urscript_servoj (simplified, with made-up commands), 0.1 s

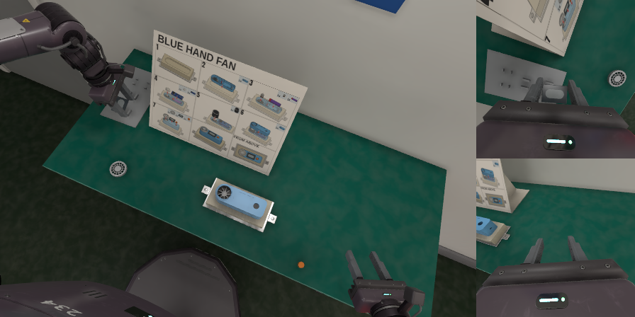R joints 50 110 -109 122 19 6 -112, 376 -396 119, 77 28 -57, 34 -94 0, 49. L joints 87 56 -107 76 -65 11 -146, 535 358 83, 5 -17 -98, -97 -23 -1, 50. Torso joints 731. Base. Camera 227 -87 776, 38 9 -92, 38 -92 6
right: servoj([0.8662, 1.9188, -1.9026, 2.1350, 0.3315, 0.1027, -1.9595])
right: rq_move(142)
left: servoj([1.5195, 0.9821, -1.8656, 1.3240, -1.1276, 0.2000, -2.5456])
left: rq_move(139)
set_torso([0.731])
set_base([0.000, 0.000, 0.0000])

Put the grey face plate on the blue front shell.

right: servoj([0.8665, 1.9167, -1.9035, 2.1334, 0.3322, 0.1020, -1.9594])
left: servoj([1.5250, 1.0678, -1.8349, 1.5607, -1.0925, 0.1242, -2.2813])
left: rq_move(152)
set_base([0.000, 0.000, -0.0002])
